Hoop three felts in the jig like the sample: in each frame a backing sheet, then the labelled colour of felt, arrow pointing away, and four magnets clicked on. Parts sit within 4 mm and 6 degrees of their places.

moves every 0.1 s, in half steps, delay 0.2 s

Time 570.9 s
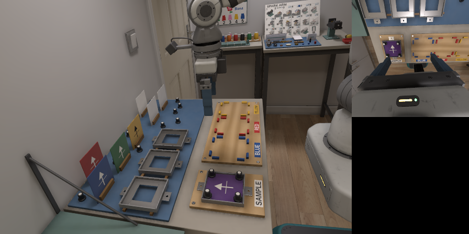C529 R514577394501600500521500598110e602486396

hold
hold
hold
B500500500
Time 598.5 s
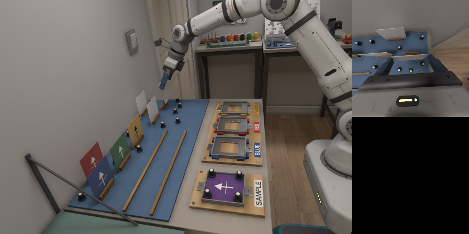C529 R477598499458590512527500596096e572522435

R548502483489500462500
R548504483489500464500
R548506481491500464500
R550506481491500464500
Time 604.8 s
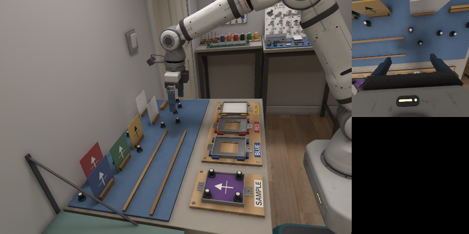C529 R487600448490599503526500596107e576513414

R423498459509500536500
R427500461507500532500
R435500465507500530500
R444500473508500526500
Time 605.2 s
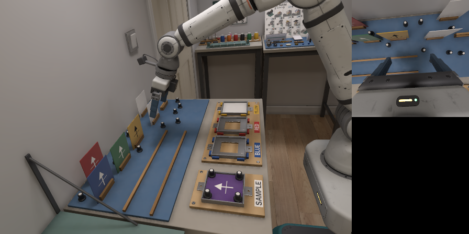C529 R470598439464593510527500596107e576513409

R458500477506500520500
R472500486504500512500
R486500494502500506500
hold
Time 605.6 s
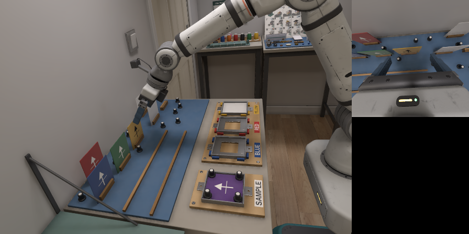C529 R457598433447584515527500596107e573514406

hold
hold
hold
R494516502
R486532504
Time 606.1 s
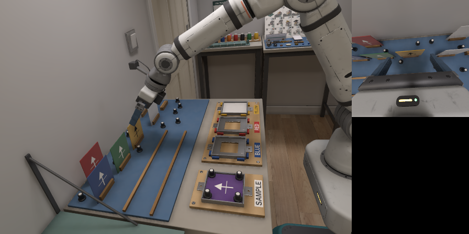C529 R456599432445582516527500596107e573514406

R480540506
R478536506
R482528506
R486522504
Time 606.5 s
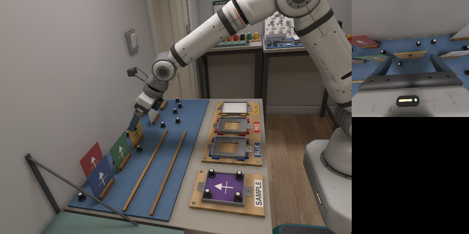C529 R452605433445582516527500596107e569516407

R492512502
hold
hold
hold
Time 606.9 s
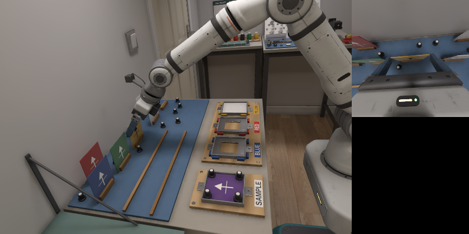C529 R450609433445582516527500596107e564519408

hold
R500500500500500500486
hold
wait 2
R500494500
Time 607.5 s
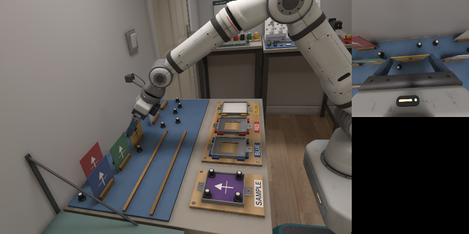C529 R450609433445582516527500596096e564519408

R502478500
R504460502
R516450508496500492500
R532456519494500482500
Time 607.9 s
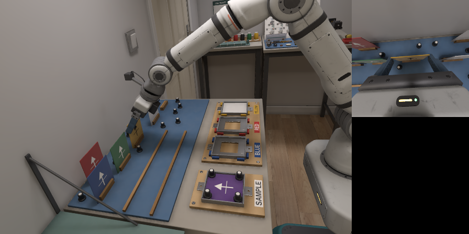C529 R450606433445582516527500596095e565519408

R547472531492500472500
R559490537491500466500
R563500539491500464500
R565502539491500462500
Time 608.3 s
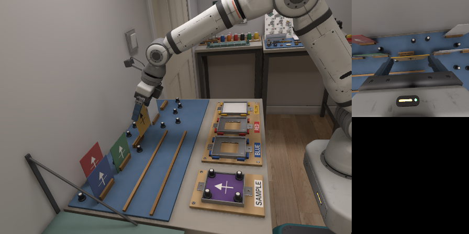C529 R460598439461592511527500596095e569517410

R567502539489500462500
R567502541489500462500
R567504543491500462500
R567506543491500462500
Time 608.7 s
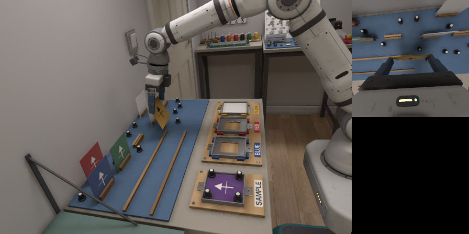C529 R472598447485599504526501596095e568518414

R569510543491500462500
R569512543491500462500
R571514543491500462500
R575518545491500462500
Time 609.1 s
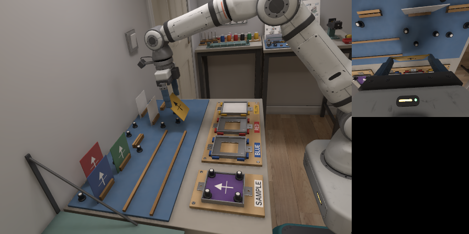C529 R489600457516599495526500596095e563524422

R577524547491500464500
R577528547491500464500
R579528547491500462500
R577528547491500462500
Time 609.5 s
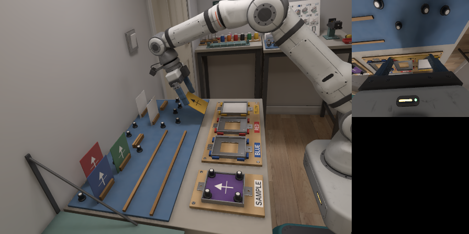C529 R506605467542590488526500596095e560529430

R571528545491500466500
R563524539493500470500
R551518531494500476500
R540514523496500480500
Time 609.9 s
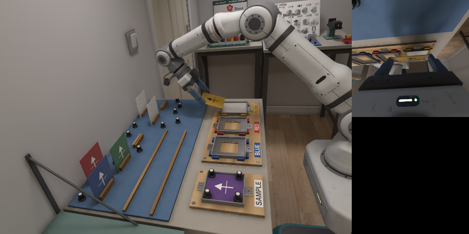C529 R520610476562577483526501596095e558534437

R524508512
R508504504500500496500
hold
hold
